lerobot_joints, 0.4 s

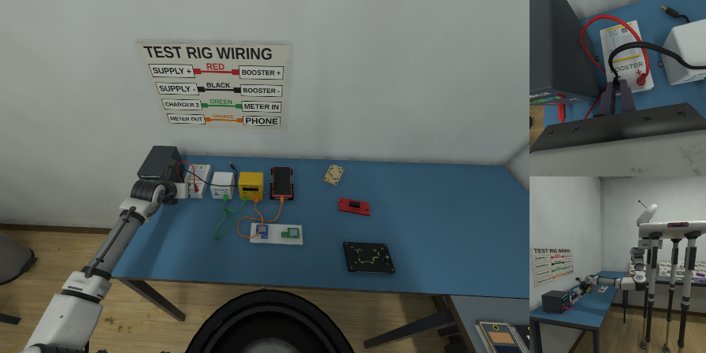R joints -98 68 94 105 -61 -49 -10, 738 322 53, 68 0 -73, 0 -100 0, 10. Torso joints 675. Base. Camera 248 4 666, 68 3 -74, 5 -100 0
{"j1.pos": -98.5, "j2.pos": 68.0, "j3.pos": 94.4, "j4.pos": 105.0, "j5.pos": -61.1, "j6.pos": -49.1, "j7.pos": -9.6, "grip.pos": 9, "t1.pos": 675.3, "forward.pos": 0.0, "left.pos": 0.0, "turn_left.pos": 0.0}

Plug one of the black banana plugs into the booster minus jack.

{"j1.pos": -97.8, "j2.pos": 67.5, "j3.pos": 95.2, "j4.pos": 103.7, "j5.pos": -61.0, "j6.pos": -48.9, "j7.pos": -9.2, "grip.pos": 0, "t1.pos": 674.6, "forward.pos": 0.0, "left.pos": 0.0, "turn_left.pos": 0.0}
